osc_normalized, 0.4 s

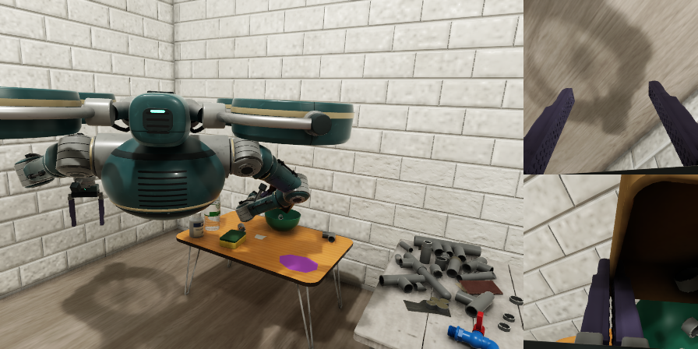R 440 -384 413, 81 -59 7, -49 -72 -49, 2. L 397 295 330, 0 0 -100, 0 100 0, 80. Camera -823 -45 776, 95 -23 -22, -22 -97 4

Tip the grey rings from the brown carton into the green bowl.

[-0.104, 0.091, -0.054, -0.205, -0.152, 0.211, 1.00, 0.000, 0.000, 0.000, 0.000, 0.000, 0.000, -1.00]
